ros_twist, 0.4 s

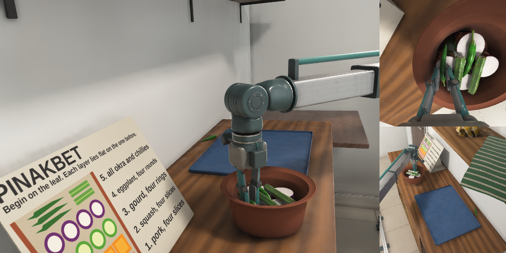R 835 -539 80, 0 0 -100, -81 58 0, 14. Base. Camera 1489 -303 447, -84 -48 -26, -48 87 -8

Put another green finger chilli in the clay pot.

twist: {linear: {x: 0.000, y: 0.000, z: -0.001}, angular: {x: 0.00, y: 0.00, z: 0.00}}
gripper: {position: 0.019}
cmd_vel: {linear: {x: 0.000, y: 0.000}, angular: {z: 0.000}}
